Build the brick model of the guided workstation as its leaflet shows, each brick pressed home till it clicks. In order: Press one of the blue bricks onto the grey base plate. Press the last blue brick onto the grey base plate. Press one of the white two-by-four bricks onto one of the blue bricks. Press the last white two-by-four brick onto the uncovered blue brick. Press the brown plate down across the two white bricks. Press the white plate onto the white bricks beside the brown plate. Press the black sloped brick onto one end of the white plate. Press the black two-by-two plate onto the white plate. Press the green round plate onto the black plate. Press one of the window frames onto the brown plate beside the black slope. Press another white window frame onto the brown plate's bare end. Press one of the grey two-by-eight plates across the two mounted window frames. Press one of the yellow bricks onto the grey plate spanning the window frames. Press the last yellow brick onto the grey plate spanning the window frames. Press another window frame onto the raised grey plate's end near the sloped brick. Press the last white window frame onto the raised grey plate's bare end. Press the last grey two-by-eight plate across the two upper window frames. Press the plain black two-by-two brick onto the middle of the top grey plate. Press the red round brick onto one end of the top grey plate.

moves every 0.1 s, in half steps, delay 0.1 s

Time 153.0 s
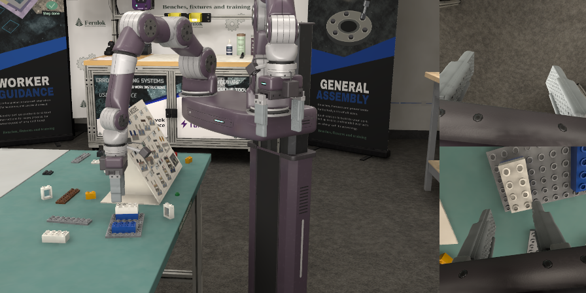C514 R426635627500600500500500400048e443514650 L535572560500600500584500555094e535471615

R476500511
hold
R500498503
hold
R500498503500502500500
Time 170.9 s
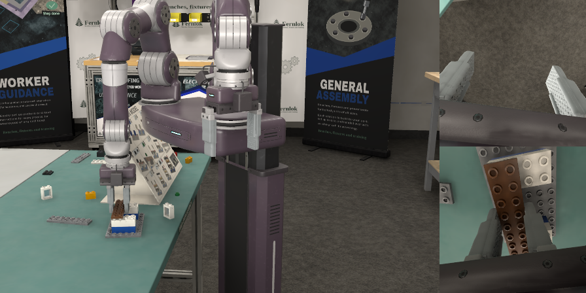C514 R431640612499600500600501507031e435513621 L507572518500600500584500555094e508472573

R500496500
R500496500
hold
R501500501497500500500
R501502501
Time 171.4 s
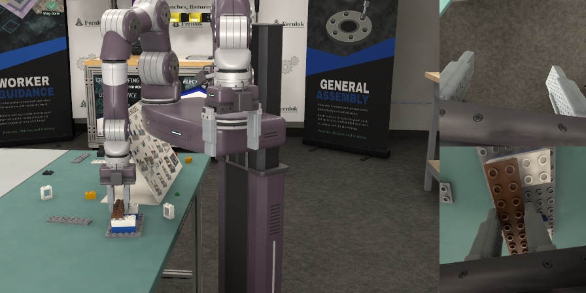C514 R431639611499600500600501507031e435513621 L507572518500600500584500555094e507472573

R499506501
R499510501
R500514500
R500520500
R500524500
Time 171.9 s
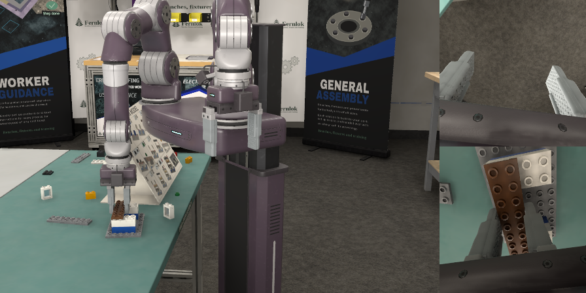C514 R431640611499600499600501507031e435514621 L507572518500600500584500555094e507472573

hold
hold
R500508503
R500500503
hold
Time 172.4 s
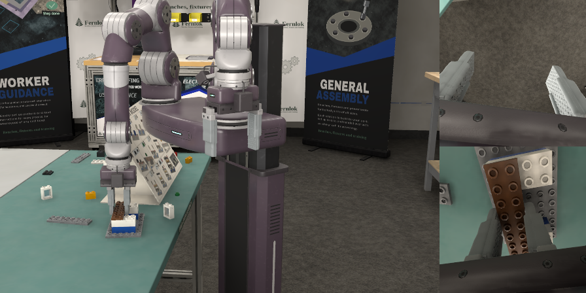C514 R431641611499600499600501507031e436515622 L507572518500600500584500555094e507472573

R500498503
hold
hold
R500500500500500500513
hold
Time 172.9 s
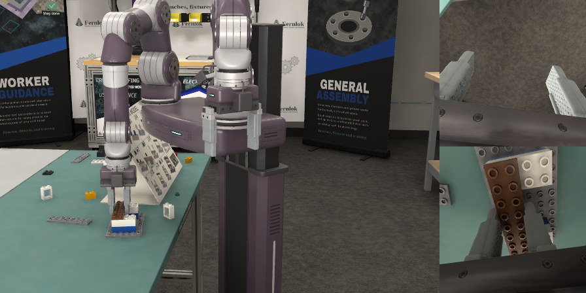C514 R431641612499600499600501507031e435514622 L507572518500600500584500555094e508472573

hold
hold
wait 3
Re505502507
R497488503e502490513
R486460509501502499500
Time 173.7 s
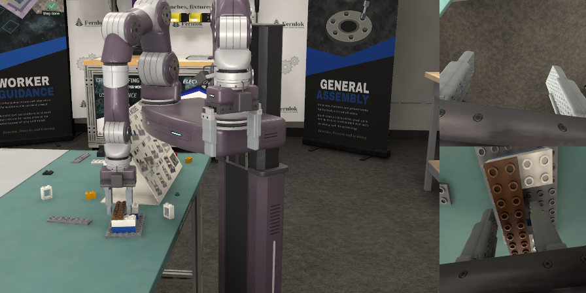C514 R431641611499600499600501507044e436515622 L507572518500600500584500555094e507472573

R463446517501506499500
R421460534501514499500
R389480548501522499500e422486548
R372492554501528499500e422500565
R370496557500530500500e462504541 Le501490493
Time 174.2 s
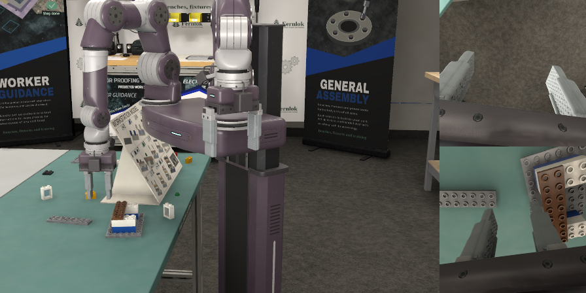C514 R412632619500600499600500495044e423506628 L507572517500600500584500555094e508472573

R379498568501532501500e431510559 Le499488489
R386498581501534501500
R406502601501536501500
R432500619503536503500
R464500632503538503500
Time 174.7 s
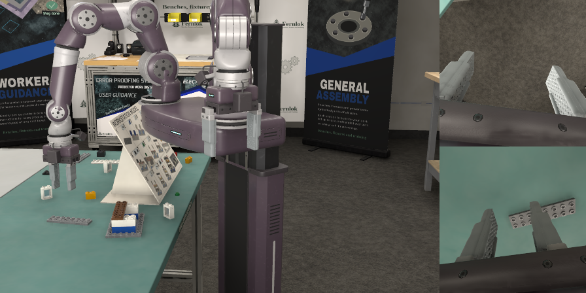C514 R384631640501600498594498465044e406508646 L507572518500600500584500555094e508471572

R488498638503538503500
R504500639503540503500
R510500641504542501500
R513500641503540500500
R513500641503540500500
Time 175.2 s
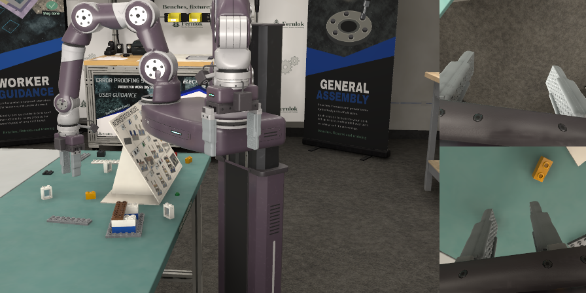C514 R382631675500600498575499434044e403507671 L507572518500600500584500555094e507471572

R513500641504542498500
R514500639504540498500
R514500639504538498500
R513500641503540500500
R512500638503538500500
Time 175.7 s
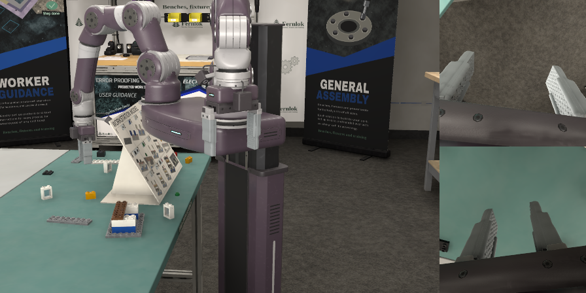C514 R385631712500600498546499411044e407510695 L507572518500600500584500555094e507471572

R514500639504536498500
R514500639504536498500
R514500637504534498500
R514500637504532498500
R514504631503528500500
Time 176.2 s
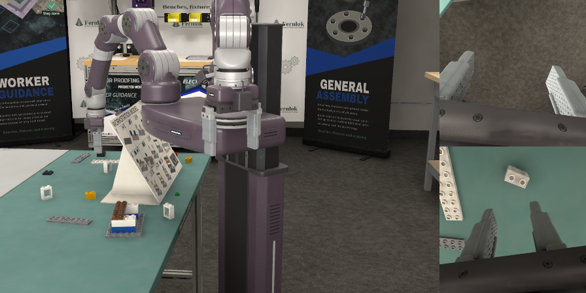C514 R388632749500600499515499401044e413517715 L507572518500600500584500555094e507471572

R512514621503524500500
R511526599503520500500
R507540561504514498500
R504540528504508498500
R503524508
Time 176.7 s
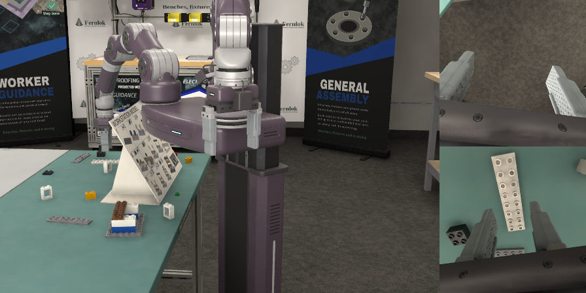C514 R389639773500600499498499400044e416534729 L507572518500600500584500555094e508471572

hold
hold
hold
R500498500500500500500
hold
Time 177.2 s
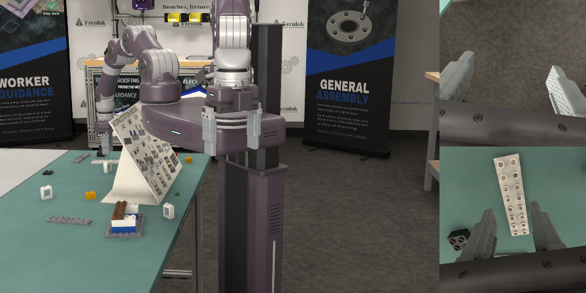C514 R390641774500600500497500400044e416537729 L507572518500600500584500555094e507471572

R501498499
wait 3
R500498497
hold
hold
R501518496500500500485
R501538493500502500500
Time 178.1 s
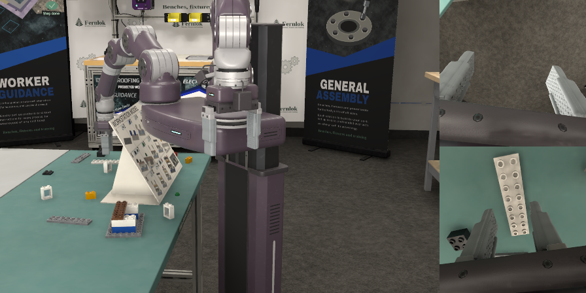C514 R390641774500600500497500400044e416537729 L507572518500600500584500555094e507471572

R501534493
R500518497
R500510500
R501510499
R501508499
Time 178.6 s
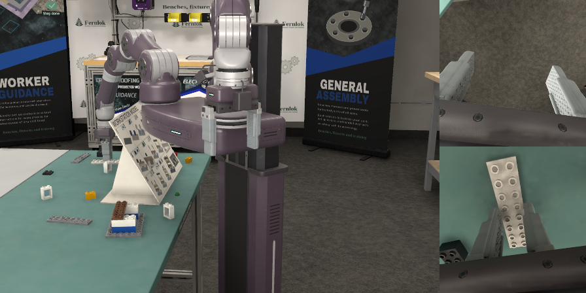C514 R390648773500600499496499400029e416543730 L507572518500600500584500555094e507471572

R501506499
hold
R501500499
hold
hold
R500500497500500500471
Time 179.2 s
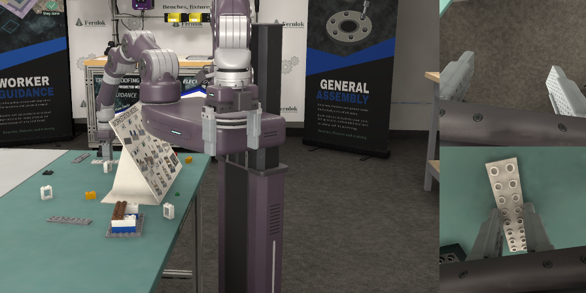C514 R390650773500600500496500400029e416545730 L507572518500600500584500555094e507471572

hold
hold
R501500499
R501480496501498501500
R501448493501496501500
R498422469500492500500
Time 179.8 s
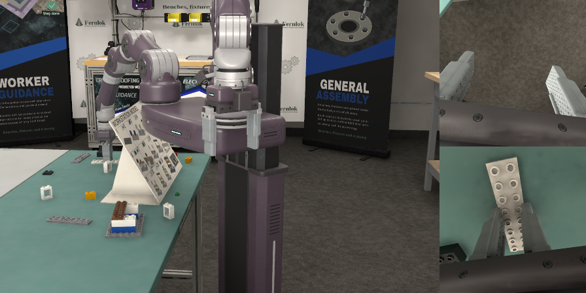C514 R390649773500600500496500400025e416543729 L507572518500600500584500555094e507471572

R498418428499484499500
R498434393499476499500
R498464371499472499500
R496488364499470499500
R495496360499468499500e488460427
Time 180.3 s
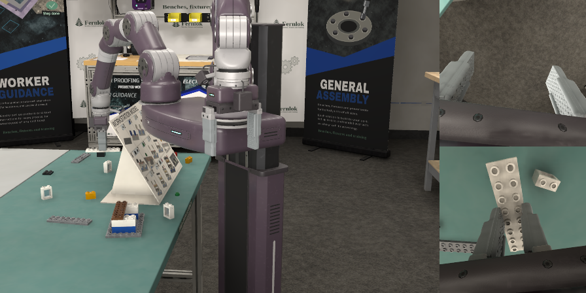C514 R389632752499600501513501401025e415519718 L507572518500600500584500555094e507471572

R496496359497466500500
R497496360497464500500
R497496357497462500500
R496496359497462500500
R496496359497460500500
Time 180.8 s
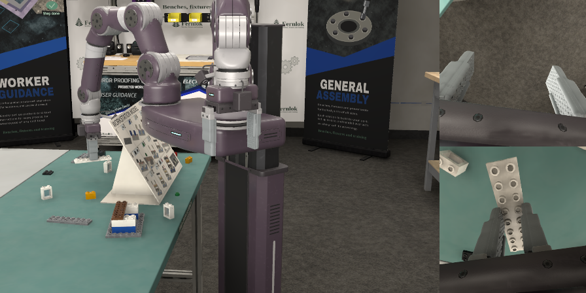C514 R388631715500600501543501410025e410510698 L507572518500600500584500555094e507472573

R496498359497460500500
R499498358497460500500
R499498356496460499500
R496496356497458500500
R496496359497458500500
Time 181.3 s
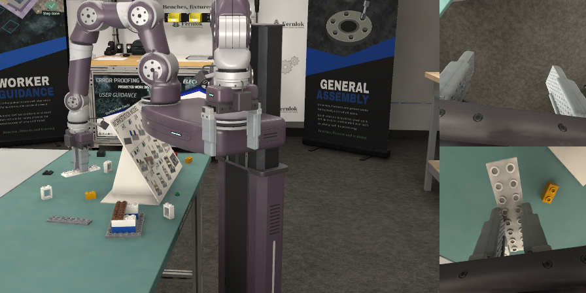C514 R387631678500600501573501431025e406506674 L507572518500600500584500555094e507472573

R502496358497460500500
R510496358496462499500
R530496363496462499500
R556496373496462499500
R584496393497462500500
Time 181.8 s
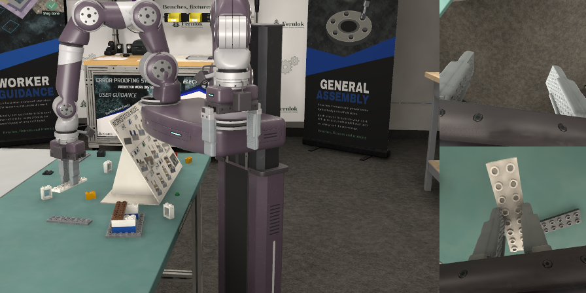C514 R389630641500600501592501462025e408506648 L507572518500600500584500555094e507472573

R608496417497464497500
R624496434497468497500e575490447
R632498447497470497500e587494455 Le498496496
R628500454499472499500e593500466
R618502459499478499500e589504473 Le500496497
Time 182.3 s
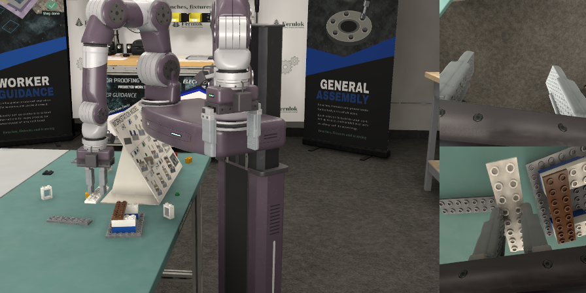C514 R417629620499600500600501493025e427504630 L507572518500600500584500555094e507472573

R599512465498482496500e570512474
R570526480498488496500e538524473 Le500494497
R538528491500494497500e523526483
R514512494e510512498 Le500498500
hold
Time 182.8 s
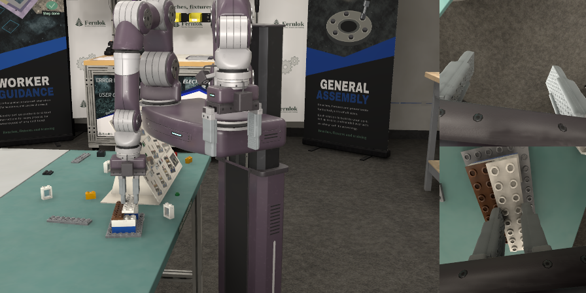C514 R438634612499600501600501507025e443508625 L507572518500600500584500555094e507471573

hold
hold
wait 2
R497500503
hold
hold
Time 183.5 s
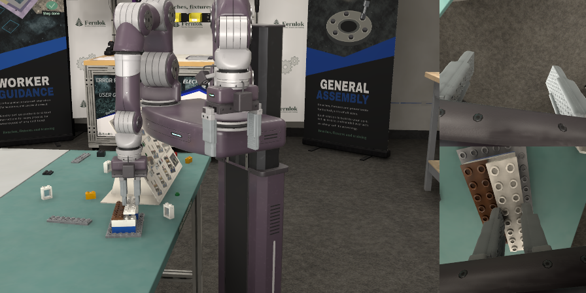C514 R439634612500600500600500507025e443508625 L507572518500600500584500555094e507471573

hold
R500506503
R502512504
R500510503
R499506501
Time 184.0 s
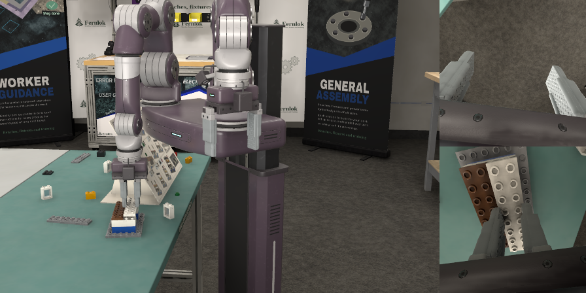C514 R439636612500600500600500507025e442510625 L507572518500600500584500555094e507471573

hold
hold
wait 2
R500500500500498500500e502504507 Le500498500
R500504500e503506506
R499506501e502508507 Le500498500
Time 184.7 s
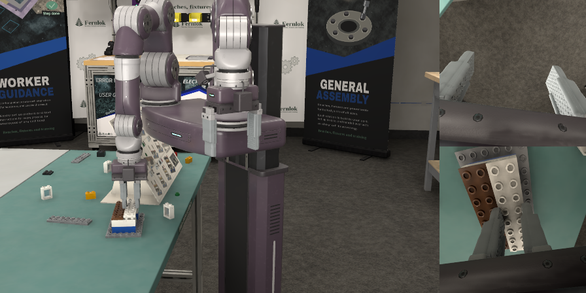C514 R439637612500600500600500508025e442511625 L507572518500600500584500555094e507471572

R500502503
hold
hold
hold
hold
R500498503
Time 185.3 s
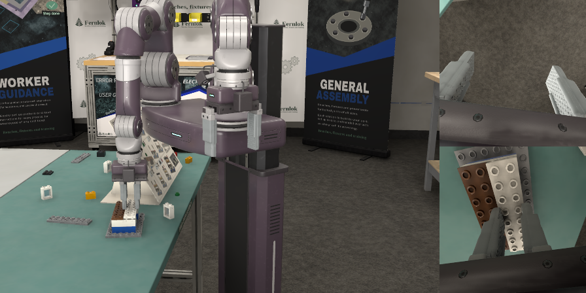C514 R439637612500600500600500508025e443511626 L507572518500600500584500555094e507471572

R500494503
hold
R499496501
R499500501
R499502501
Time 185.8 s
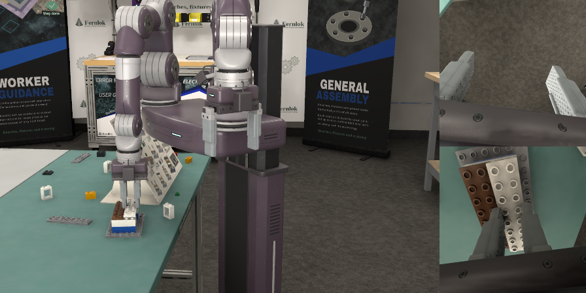C514 R439636612500600500600500508025e443511626 L507572518500600500584500555094e507471572

R500504503
R501506501
hold
R500502500
hold
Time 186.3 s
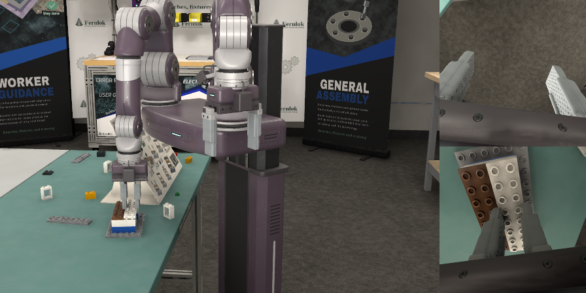C514 R439637613499600500600500508025e443511626 L507572518500600500584500555094e507471572

hold
hold
R500502500500500500510
R500502500500500500506
hold
hold
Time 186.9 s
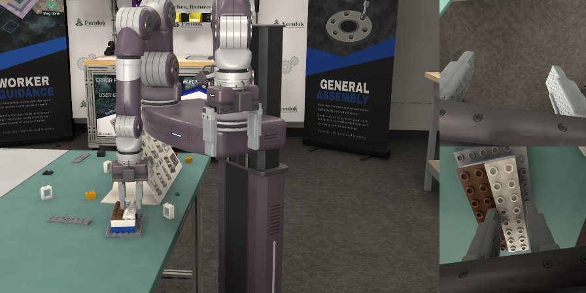C514 R439637612499600501600501508035e443511626 L507572518500600500584500555094e507471572

R500496503
R500488503
R500486503
hold
hold
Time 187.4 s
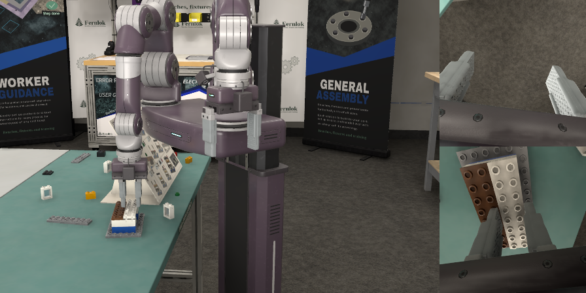C514 R439635612499600500600500508031e443510627 L507572518500600500584500555094e507471572

hold
R499498501500500500483
hold
hold
hold
R500502500
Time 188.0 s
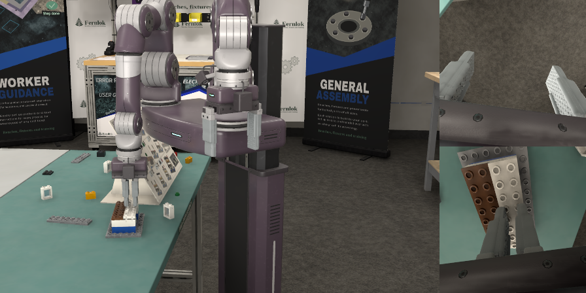C514 R439635613500600501600500508014e443509627 L507572518500600500584500555094e507471572

R500506500
R500510500
R500514500
R499516501
R499522501
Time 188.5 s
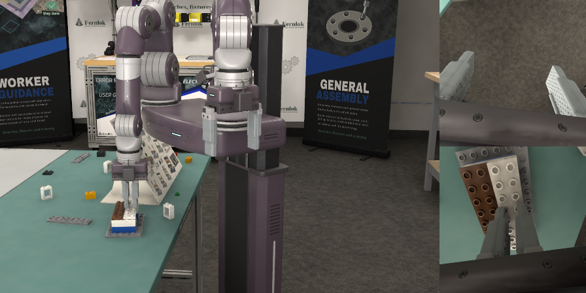C514 R439637612499600501600501508014e443511626 L507572518500600500584500555094e507471572

R499520501
R499520501
R499514501
R499502501
R499498501
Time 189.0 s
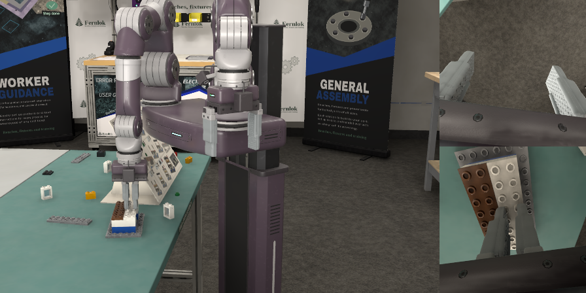C514 R439637612500600500600500508014e443511625 L507572518500600500584500555094e507471572

R499496501
hold
hold
hold
R471488496499494499534
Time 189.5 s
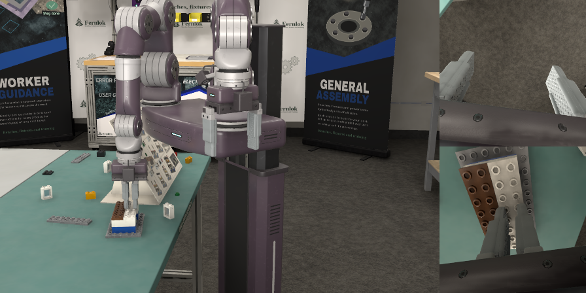C514 R439637612500600501600500508014e443511626 L507572518500600500584500555094e507471572

R437480492499486499500
R402486489500472500500
R373496485499460501500
R362500483500450503500
R359500483500444503500
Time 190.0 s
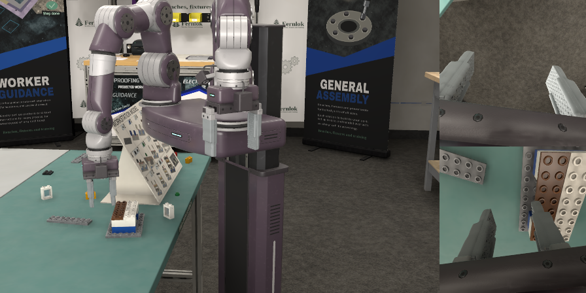C514 R416634609501600499595499531048e430510627 L507572518500600500584500555094e508471572

R357500482502442504500
R360500484502440504500e435538506 Le500498500
R360500484500438503500
R360500484500440503500
R359500483500442503500
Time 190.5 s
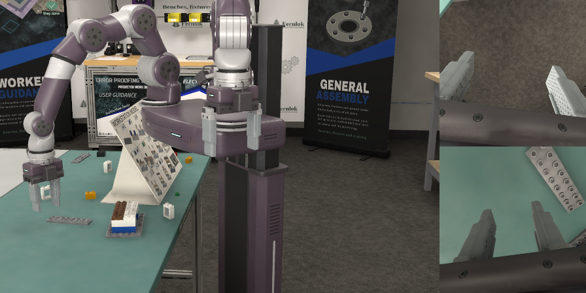C514 R379635603502600500564499577048e411519629 L507572518500600500584500555094e508471572

R359500483500444503500
R370504485499452504500
R386508486499462504500
R419520491499474504500e459564495 Le500498500
R453528495499486504500e473548494 Le500496497
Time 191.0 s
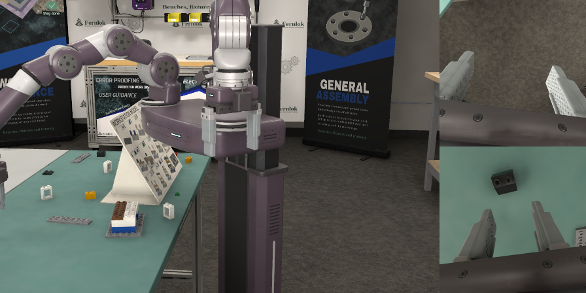C514 R345637599501600500525500597048e394537628 L507572518500600500584500555094e508471572

R480520498500494503500e486524495
Re496506496
hold
hold
R501498501499500501500
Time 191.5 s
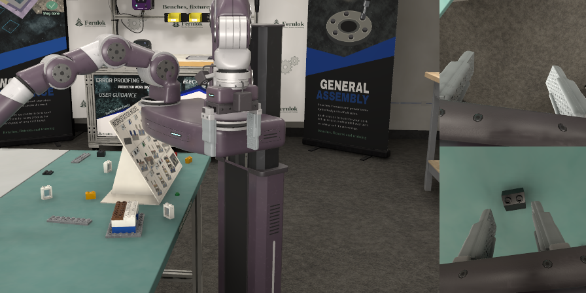C514 R341640598501600500521500598048e390543627 L507572518500600500584500555094e508470572

hold
hold
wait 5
R499512504
R498528509500502500500
R499536507
